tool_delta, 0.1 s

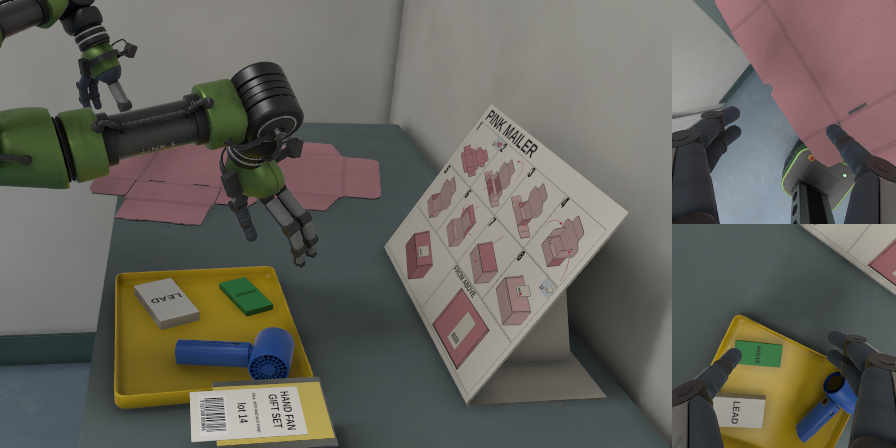R -43 474 934, 31 94 13, 71 -13 -69, 95, tips 0 -56 145, 12 55 147, -12 55 147. L -410 474 1431, 3 97 24, 76 14 -64, 95, tips 0 56 146, 12 -56 146, -12 -56 146. Base. Camera 584, 4 43 90, 100 -9 0

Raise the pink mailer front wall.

R500501500500500500501t500500500i500501500m500501500 L500501499500500500501t500500500i500500500m500500500 B500503499
